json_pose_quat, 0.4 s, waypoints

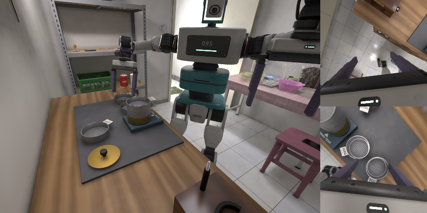R 328 -393 83, 26 1 -96, 2 -100 -1, 116. L 505 245 212, 0 0 -100, 0 -100 0, 128. Base. Camera 955 74 384, -83 -32 -46, -37 93 2
{"right": {"position": [0.328, -0.393, 0.083], "rotation": [0.004, -0.991, -0.008, -0.132], "gripper": 0.116}, "left": {"position": [0.505, 0.245, 0.212], "rotation": [0.001, 1.000, 0.000, 0.000], "gripper": 0.128}, "base": [0.000, 0.000, 0.000]}

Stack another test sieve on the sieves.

{"right": {"position": [0.309, -0.415, 0.069], "rotation": [0.001, -0.991, -0.013, -0.130]}, "left": {"rotation": [0.000, 1.000, 0.000, 0.000]}}
